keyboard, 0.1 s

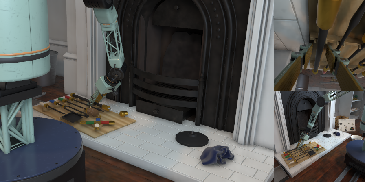R -252 706 1986, -48 75 44, -68 0 -74, 42. Base. Camera 794, 1 30 95, 100 -3 0

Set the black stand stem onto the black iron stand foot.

> x10
